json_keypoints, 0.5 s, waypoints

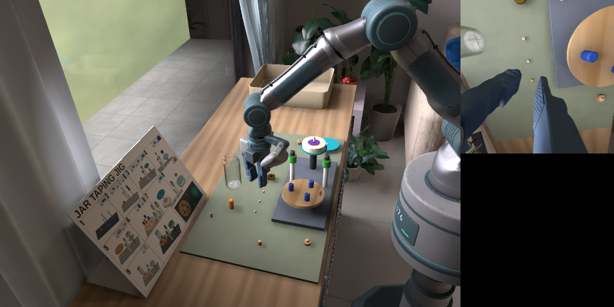R 601 -69 116, -1 0 -100, -68 74 1, 26. Base. Camera 677 841 856, 1 -82 -57, -100 4 -8
{"arm": {"points": [602.3, -69.6, 235.8, 615.9, -85.9, 115.5, 585.1, -52.2, 116.1]}, "base": [0.0, 0.0, 0.000]}

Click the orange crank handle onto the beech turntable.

{"arm": {"points": [664.8, -67.9, 221.1, 672.6, -88.6, 101.0, 656.4, -46.0, 101.3]}}
